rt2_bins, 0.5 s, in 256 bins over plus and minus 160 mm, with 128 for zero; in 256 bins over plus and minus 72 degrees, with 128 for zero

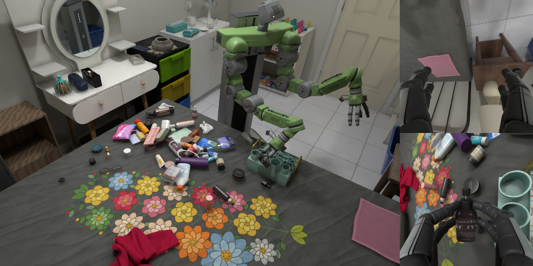R 552 -251 171, -9 -61 -79, -49 72 -49, 18, tips 19 -17 146, 18 17 146, -18 25 146, -18 -27 146. L 646 297 352, 49 9 -87, -29 95 -7, 126, tips 18 74 147, 18 -74 147, -18 -74 147, -18 74 147. Base. Camera 1354 -1029 1163, -71 34 -62, 41 91 3

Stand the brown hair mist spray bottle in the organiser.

0 107 165 147 102 161 168 249 128 128 128 128 128 128 128 128 128 128 128 128 128 128 128 128 128 128 0 128 128 128 128 128 128 128 128 128 128 128 128 128 128 128
